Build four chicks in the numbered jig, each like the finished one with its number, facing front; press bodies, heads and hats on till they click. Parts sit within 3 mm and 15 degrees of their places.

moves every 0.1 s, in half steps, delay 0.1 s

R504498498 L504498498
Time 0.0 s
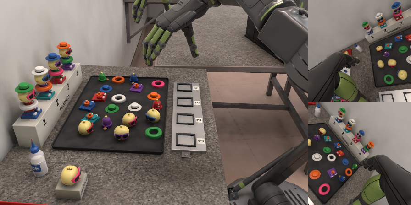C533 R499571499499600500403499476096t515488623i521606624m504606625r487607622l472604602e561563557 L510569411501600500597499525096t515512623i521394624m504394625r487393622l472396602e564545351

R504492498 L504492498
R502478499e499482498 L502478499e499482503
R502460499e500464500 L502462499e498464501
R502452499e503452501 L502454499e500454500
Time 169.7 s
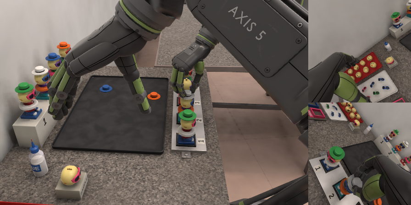C533 R523604433499600499410498457017t515530624i524562625m507563625r490542556l478542551e549537519 L481559340501600500600499493096t515512623i521394624m504394625r487393622l472396602e553542288

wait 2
R504500503
R504502503t500509497i499496499m499496498r500501500
R503502501t500503499i500499499m500499499r500501500e498498496
Rt500499500i500501500m500501500r500499500e497496495
Rt500497500i500503500m501503500r500499500
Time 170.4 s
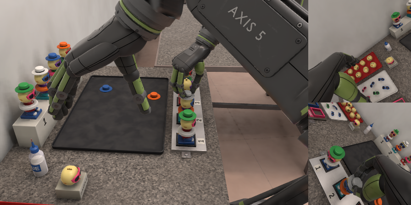C533 R523605433499600499410498457018t515529624i524563625m506563625r490543556l478542551e549537519 L481559340501600500600499493096t515512623i521394624m504394625r487393622l472396602e553542288

Rt500495500i500505500m500505500
R503496501t500494500i500507500m500507500r500499504l500498504
R500492504t500496500i500505500l500499503
R485478514i500503501r500499507l501498506
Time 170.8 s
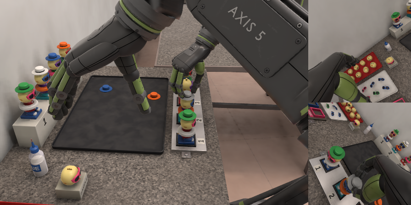C533 R523605433499600499410498457028t515525624i524568625m507568625r490542557l478541552e549537519 L481559340501600500600499493096t515512623i521394624m504394625r487393622l472396602e553542288

R467468527500502500500r500499505l500500503
R445472542500504500500r500500504l500500503
R429482555500506500500r500500502l500500502e532482524
R421490561500506500500r500500502e524486517
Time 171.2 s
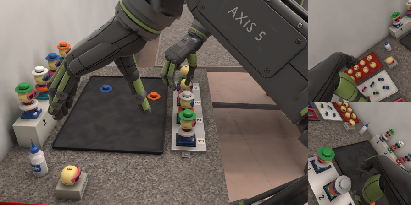C533 R516600438499600499409498458033t515523624i524571626m507571625r490540564l478540557e554533523 L481559340501600500600499493096t515512623i521394624m504394625r487393622l472396602e553542288

R419498562500506500500e518494514
R419504562500506500500l500500501e511498508
R421510561502506499500
R423510560501506502500
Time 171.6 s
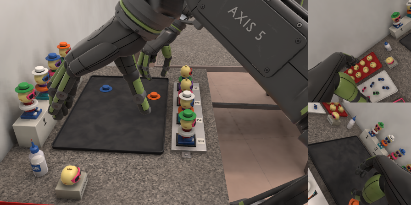C533 R498600451500600499407499462033t515523624i524571626m507571625r490540566l478540558e558531526 L481559340501600500600499493096t515512623i521394624m504394625r487393622l472396602e553542288

R424518559501506502500l501499501
R423522560500506500500
R423526557500506500500
R425530557501506502500e472514478
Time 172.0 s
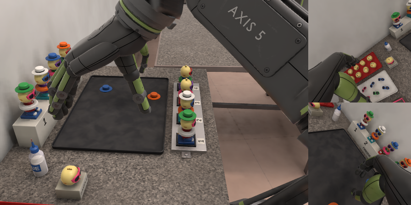C533 R481603464500600499406500466033t515523624i524571626m507571625r490540566l479539560e556533525 L481559340501600500600499493096t515512623i521394624m504394625r487393622l472396602e553542288

R426534554501506502500
R426538554501506502500
R432544553501506502500
R444544545503506501500
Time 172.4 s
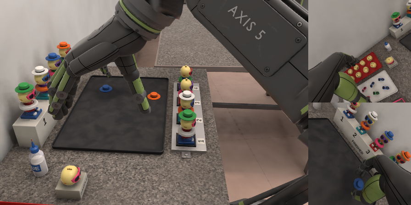C533 R465611476500600500404500471033t515523624i524571626m507571625r490540566l479539560e550538520 L481559340501600500600499493096t515512623i521394624m504394625r487393622l472396602e553542288

R457538534
R477522518
hold
R502496499
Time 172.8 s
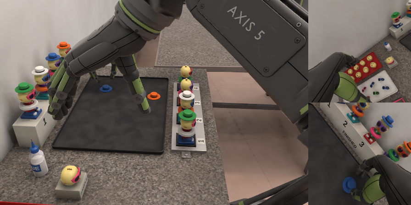C533 R455620484501600501404501473033t515523624i524571626m507571625r490540566l479539560e545545514 L481559340501600500600499493096t515512623i521394624m504394625r487393622l472396602e553542288

hold
R503500501
R502518499
R502534499
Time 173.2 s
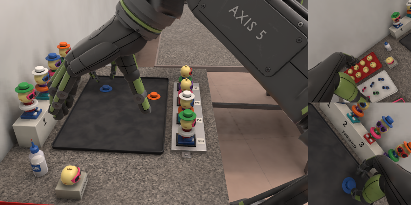C533 R455619484500600501404500473033t515523624i524571626m507571625r490540566l479539560e545545514 L481559340501600500600499493096t515512623i521394624m504394625r487393622l472396602e553542288

R502536499
R502526499t500504501i500494500m500495500
R502514499e494506492
R503504501i500494499
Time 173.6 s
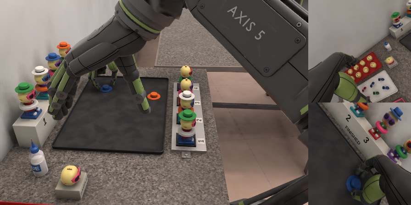C533 R455627484500600501404500473032t515523624i524570626m507571625r490540566l479539560e544550513 L481559340501600500600499493096t515512623i521394624m504394625r487393622l472396602e553542288

Rt500505500i500494500m500495500
R503498501t500506500i500495500m500495500
Ri500496500
Rt500500499i499501499
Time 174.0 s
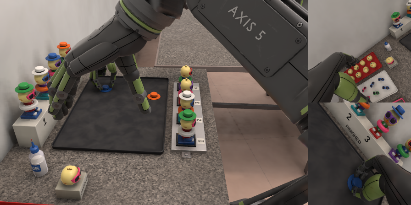C533 R455627484500600501404500473020t515528625i524563626m507564625r490540566l479539560e544549512 L481559340501600500600499493096t515512623i521394624m504394625r487393622l472396602e553542288

Rt500507498i499496499m500498499l500500499
R504494500t501513496i499493498m499496498r500500497l500500498
R506472499t501515496i499492498m499495498l501500497
R512444497t501511497i499494498m500496498
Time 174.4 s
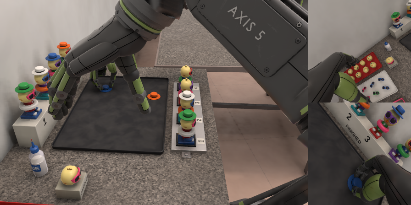C533 R455627484500600501404500473019t515529624i524562626m506563625r490540565l479539559e544549513 L481559340501600500600499493096t515512623i521394624m504394625r487393622l472396602e553542288

R527424491498498501500r500500497l501501497
R544418485500494500500t502511497i499494498m500495498e529448532
R559424480500490500500i499493498r500500497l500500498e535448534
R572436474499490498500t502513497r500500497l500500498
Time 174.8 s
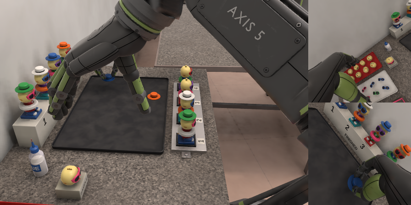C533 R460613482500600501404500471018t514529624i524562625m506563625r491540561l479540555e549540518 L481559340501600500600499493096t515512623i521394624m504394625r487393622l472396602e553542288

R583452470499490498500t503514496i498492498m500494498l500500498
R590460470502488499500t503515496r500501497l500500498
R592470469501486497500l500501498
R593476468499486498500t502514496i499491497r499501498
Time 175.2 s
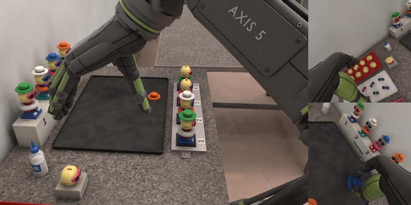C533 R476602476499600501407500464017t515530624i524562626m506563625r491540558l479540553e559533527 L481559340501600500600499493096t515512623i521394624m504394625r487393622l472396602e553542288

R595482467499486498500e544492525
R595486467500486500500e542492522
R596492464500486500500r500502499l500501499
R596496464499486498500
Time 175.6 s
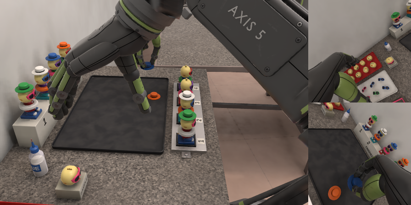C533 R496598469499600501411500454017t515530624i524562625m506563625r490541557l479541552e569532533 L481559340501600500600499493096t515512623i521394624m504394625r487393622l472396602e553542288

R594498465501486497500
R592500469501488497500
R582500471499488498500
R565500477500490500500
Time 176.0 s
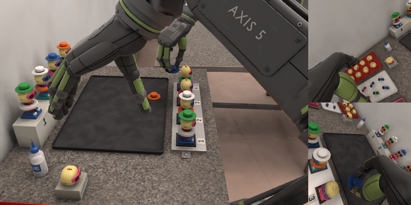C533 R516598461500600502416500446017t515530624i524562625m506563625r490543556l478542551e577534537 L481559340501600500600499493096t515512623i521394624m504394625r487393622l472396602e553542288

R538500486e509498505
Re501494502
hold
hold
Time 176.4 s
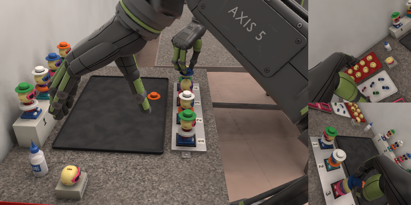C533 R525598458499600502418500442017t515530624i524562625m506563625r490543556l478542551e580534538 L481559340501600500600499493096t515512623i521394624m504394625r487393622l472396602e553542288

hold
hold
hold
R504500498
hold
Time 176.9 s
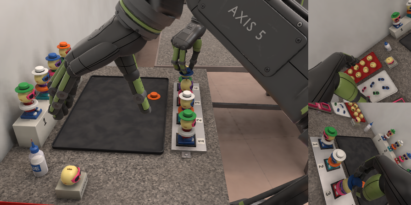C533 R525598458499600501418500442017t515530624i524562625m506563625r490543556l478542551e579534538 L481559340501600500600499493096t515512623i521394624m504394625r487393622l472396602e553542288

hold
hold
R503508501499500498500
R504518503496500497500
R503520501
